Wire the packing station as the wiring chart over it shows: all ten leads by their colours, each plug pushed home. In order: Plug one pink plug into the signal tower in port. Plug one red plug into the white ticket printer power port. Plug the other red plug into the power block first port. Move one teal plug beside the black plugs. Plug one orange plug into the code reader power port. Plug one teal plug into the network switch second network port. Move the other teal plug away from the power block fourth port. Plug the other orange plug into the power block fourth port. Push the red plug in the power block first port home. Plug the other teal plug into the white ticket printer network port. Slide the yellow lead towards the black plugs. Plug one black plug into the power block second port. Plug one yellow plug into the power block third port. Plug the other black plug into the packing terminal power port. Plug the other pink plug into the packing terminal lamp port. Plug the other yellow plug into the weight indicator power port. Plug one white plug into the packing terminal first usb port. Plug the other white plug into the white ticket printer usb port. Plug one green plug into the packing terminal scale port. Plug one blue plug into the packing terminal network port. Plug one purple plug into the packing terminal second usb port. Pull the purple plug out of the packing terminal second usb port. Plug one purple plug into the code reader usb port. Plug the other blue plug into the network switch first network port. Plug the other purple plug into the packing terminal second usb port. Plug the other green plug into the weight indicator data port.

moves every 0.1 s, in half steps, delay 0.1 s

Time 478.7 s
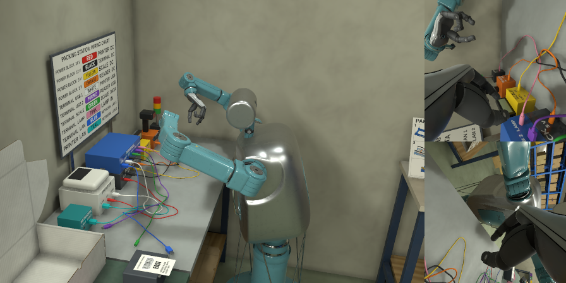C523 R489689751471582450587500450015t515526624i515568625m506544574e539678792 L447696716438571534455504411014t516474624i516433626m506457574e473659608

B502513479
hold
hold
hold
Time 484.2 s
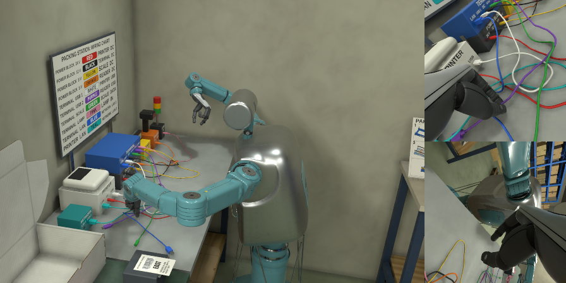C523 R493689752469582452584500446015t515526624i515568625m506544574e547678788 L435735614514598510557500418000t515461625i516447626m506456575e491680538

Lt501489496i502512496m500500497
Lt501485494i503517494
Lm500500497
Lm500500497
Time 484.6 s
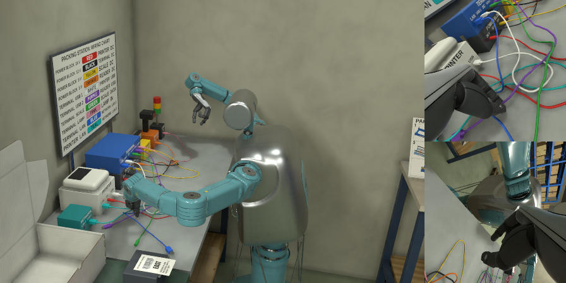C523 R493689752469582452584500446015t515526624i515568625m506544574e548678789 L435735614514598510557500418000t515461625i517450625m507456572e491680538

Lt501484494i502514494m500500497
Lm500500497
Lm500500497
Lm500500497
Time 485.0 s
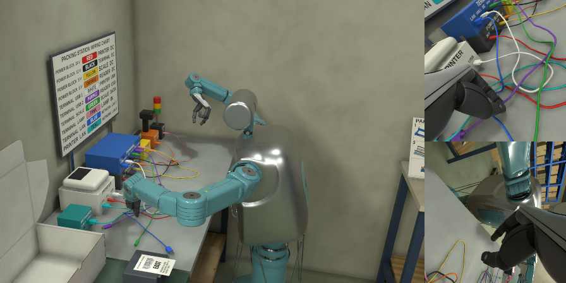C523 R493689752469582452584500446015t515526624i515568625m506544574e548678789 L435735614514598510557500418000t515460625i517450625m507456569e491680538

Lm500500497
Lm500500497
hold
Lm500499498
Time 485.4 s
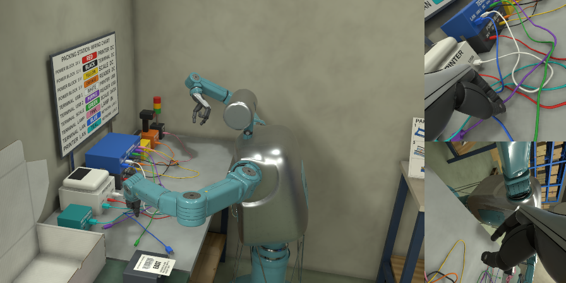C523 R493689752469582452584500446015t515526624i515568625m506544574e547678788 L435735614514598510557500418000t515460625i517450625m507456565e491680538

L502500500
L506498499
L514496499
L522494499
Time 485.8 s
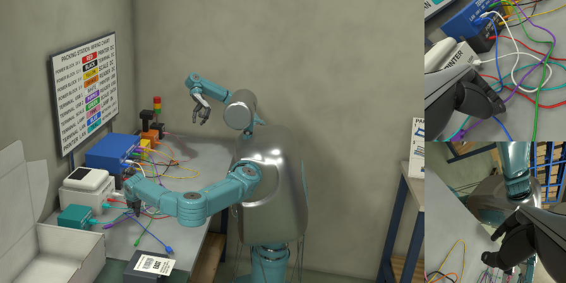C523 R493689752469582452584500446015t515526624i515568625m506544574e547678788 L436734614514599510557500418000t515460625i517450625m507455563e491680538

L530492498
L534492497
L535492499
L531492500
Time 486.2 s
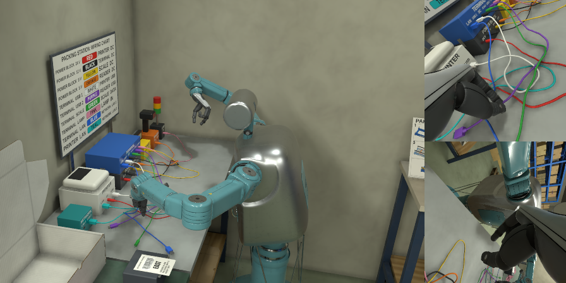C523 R493689752469582452584500446015t515526624i515568625m506544574e547678788 L443733613514599510557500418000t515460625i517450625m507455563e496681534

L526492498
L518494498
L510498500
hold
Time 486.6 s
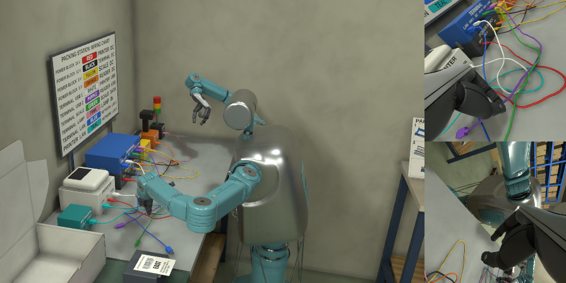C523 R493689752469582452584500446015t515526624i515568625m506544574e548678789 L447732613514599510557500418000t515460625i517450625m507455563e498682533

L502500500
hold
hold
hold
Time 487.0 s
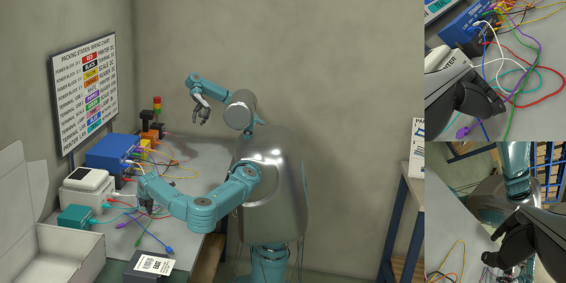C523 R493689752469582452584500446015t515526624i515568625m506544574e548678789 L447732613514599510557500418000t515460625i517450625m507455563e499682532

hold
L502488500
L504474501500498500500
L507454503500496500500
L509438504500496500500
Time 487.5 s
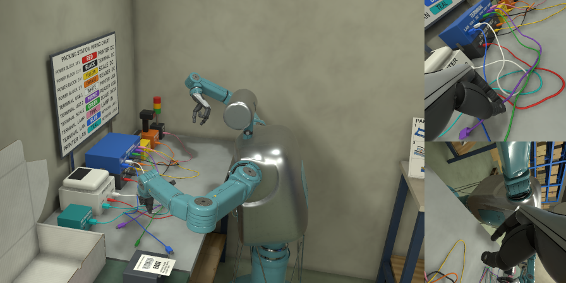C523 R493689752469582452584500446015t515526624i515568625m506544574e548678789 L448728613514598510558500418000t515460625i517450625m507455563e499681532

Re500500502 L513428505500496500500e504476501
L517424511500494500500
L523428522500492498500
L528432533500492498500
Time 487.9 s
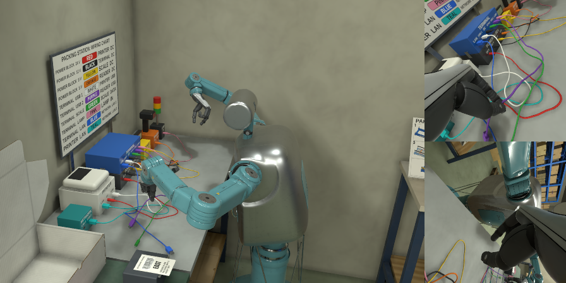C523 R493689752469582452584500446015t515526624i515568625m506544574e547678788 L451713615513599511561500421000t515460625i517450625m507455563e500676533

L532436542500492500500
L537440549500492500500
L540448555500492500500e483456524
L540458561500492500500e480450531
